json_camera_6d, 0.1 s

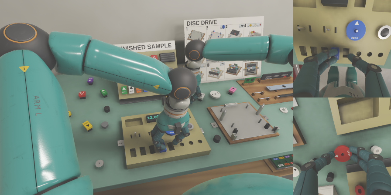R 163 15 731, -1 74 67, -100 2 -4, 36, tips 0 -27 145, 12 25 146, -12 27 146. L 69 141 536, -3 74 68, 98 -11 16, 25, tips 0 22 145, 12 -19 145, -12 -20 145. Base. Camera 1319, 1 -74 -67
{"right": {"position": [0.163, 0.015, 0.731], "rotation": [0.038, 0.667, -0.744, -0.999, 0.017, -0.035], "gripper": 0.036, "thumb": [0.000, -0.027, 0.145], "index": [0.012, 0.025, 0.146], "middle": [-0.012, 0.027, 0.146]}, "left": {"position": [0.069, 0.141, 0.536], "rotation": [-0.191, -0.668, 0.719, 0.981, -0.111, 0.158], "gripper": 0.025, "thumb": [0.000, 0.022, 0.145], "index": [0.012, -0.019, 0.145], "middle": [-0.012, -0.020, 0.145]}, "base": [0.000, 0.000, 0.000]}

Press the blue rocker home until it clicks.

{"right": {"position": [0.163, 0.015, 0.732], "rotation": [0.038, 0.666, -0.745, -0.999, 0.017, -0.035], "gripper": 0.021, "thumb": [0.000, -0.017, 0.142], "index": [0.012, 0.018, 0.144], "middle": [-0.012, 0.019, 0.144]}, "left": {"position": [0.069, 0.143, 0.536], "rotation": [-0.191, -0.668, 0.719, 0.981, -0.118, 0.152], "gripper": 0.031, "thumb": [0.000, 0.022, 0.145], "index": [0.012, -0.026, 0.149], "middle": [-0.012, -0.025, 0.149]}, "base": [0.000, 0.000, 0.000]}
